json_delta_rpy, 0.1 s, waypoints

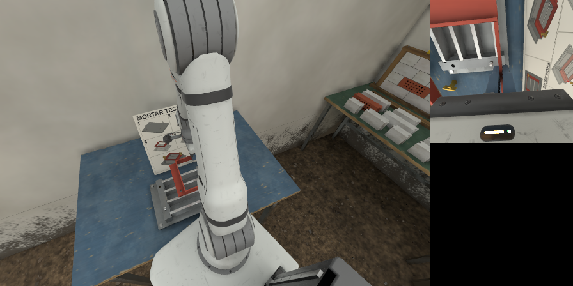R 389 -123 146, 0 -1 -100, 95 -30 0, 5. Base. Head -40 50. Camera -17 101 772, 49 -42 -76, -64 -77 0

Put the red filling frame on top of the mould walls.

{"arm": {"position": {"x": 9.8, "y": 59.7, "z": -4.2}, "rotation": {"roll": 1.1, "pitch": 0.2, "yaw": -1.9}, "grip": 0.00}, "base": {"forward": 0.5, "left": 0.0, "turn_left": 0.0}, "head": {"pan": 0.2, "tilt": 0.0}}
